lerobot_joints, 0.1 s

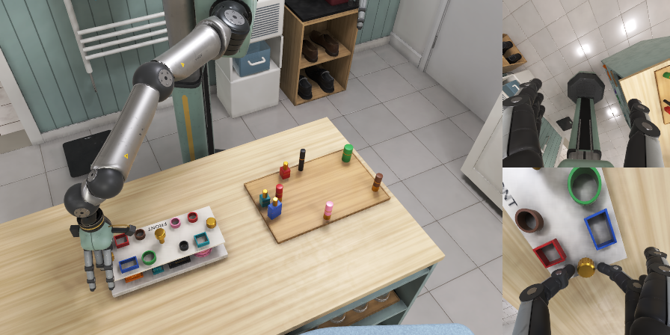R joints 64 119 -123 36 -60 52 98, -171 -846 84, 1 0 -100, 16 -99 0, 34, tips 0 -27 144, 23 89 139, 0 25 146, -23 89 139. L joints 143 10 -119 97 -67 50 -96, 484 29 315, 0 0 -100, 0 -100 0, 126, tips 0 76 145, 23 -74 147, 0 -74 147, -23 -74 147. Torso joints 724. Base. Camera 256 -1425 1122, -6 66 -75, 100 10 0
{"right_j1.pos": 64.0, "right_j2.pos": 118.8, "right_j3.pos": -123.0, "right_j4.pos": 35.6, "right_j5.pos": -60.4, "right_j6.pos": 51.9, "right_j7.pos": 98.4, "right_grip.pos": 27, "right_thumb_x.pos": 0.0, "right_thumb_y.pos": -26.6, "right_thumb_z.pos": 144.5, "right_index_x.pos": 23.0, "right_index_y.pos": 89.2, "right_index_z.pos": 139.1, "right_middle_x.pos": 0.0, "right_middle_y.pos": 24.7, "right_middle_z.pos": 146.2, "right_ring_x.pos": -23.0, "right_ring_y.pos": 89.2, "right_ring_z.pos": 139.2, "left_j1.pos": 142.9, "left_j2.pos": 10.1, "left_j3.pos": -118.5, "left_j4.pos": 96.7, "left_j5.pos": -66.8, "left_j6.pos": 49.6, "left_j7.pos": -96.5, "left_grip.pos": 100, "left_thumb_x.pos": 0.0, "left_thumb_y.pos": 75.7, "left_thumb_z.pos": 144.9, "left_index_x.pos": 23.0, "left_index_y.pos": -74.1, "left_index_z.pos": 146.5, "left_middle_x.pos": 0.0, "left_middle_y.pos": -74.1, "left_middle_z.pos": 146.5, "left_ring_x.pos": -23.0, "left_ring_y.pos": -74.1, "left_ring_z.pos": 146.5, "t1.pos": 724.3, "forward.pos": 0.0, "left.pos": 0.0, "turn_left.pos": 0.0}

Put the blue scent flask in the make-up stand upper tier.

{"right_j1.pos": 61.9, "right_j2.pos": 119.3, "right_j3.pos": -120.9, "right_j4.pos": 36.1, "right_j5.pos": -61.6, "right_j6.pos": 52.3, "right_j7.pos": 97.8, "right_grip.pos": 27, "right_thumb_x.pos": 0.0, "right_thumb_y.pos": -26.6, "right_thumb_z.pos": 144.4, "right_index_x.pos": 23.0, "right_index_y.pos": 100.2, "right_index_z.pos": 131.1, "right_middle_x.pos": 0.0, "right_middle_y.pos": 25.1, "right_middle_z.pos": 146.0, "right_ring_x.pos": -23.0, "right_ring_y.pos": 101.2, "right_ring_z.pos": 130.2, "left_j1.pos": 142.9, "left_j2.pos": 10.2, "left_j3.pos": -118.5, "left_j4.pos": 96.7, "left_j5.pos": -66.8, "left_j6.pos": 49.6, "left_j7.pos": -96.5, "left_grip.pos": 100, "left_thumb_x.pos": 0.0, "left_thumb_y.pos": 75.8, "left_thumb_z.pos": 144.9, "left_index_x.pos": 23.0, "left_index_y.pos": -74.1, "left_index_z.pos": 146.5, "left_middle_x.pos": 0.0, "left_middle_y.pos": -74.1, "left_middle_z.pos": 146.5, "left_ring_x.pos": -23.0, "left_ring_y.pos": -74.1, "left_ring_z.pos": 146.5, "t1.pos": 724.3, "forward.pos": 0.0, "left.pos": 0.2, "turn_left.pos": 0.0}
